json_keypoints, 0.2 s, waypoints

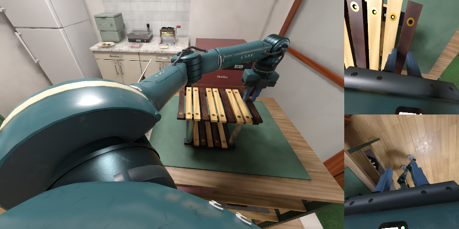R 388 -391 322, 0 1 -100, -73 -68 0, 46. L 609 290 220, 0 0 -100, 79 -62 0, 23. Base. Head 57 43. Camera 74 70 567, 40 62 -68, 84 -54 0
{"right": {"points": [388.2, -392.3, 441.6, 411.6, -368.9, 321.7, 363.8, -413.7, 321.5]}, "left": {"points": [609.0, 289.8, 339.8, 625.8, 276.6, 219.8, 592.0, 303.1, 219.8]}, "base": [0.0, 0.0, 0.000], "head": [0.999, 0.750]}

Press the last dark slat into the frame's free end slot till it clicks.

{"right": {"points": [388.2, -392.2, 442.1, 411.5, -368.7, 322.2, 363.9, -413.8, 322.0]}, "left": {"points": [608.6, 289.3, 337.2, 616.5, 283.1, 217.2, 600.7, 295.4, 217.2]}, "base": [-0.1, 0.0, 0.000], "head": [0.997, 0.749]}
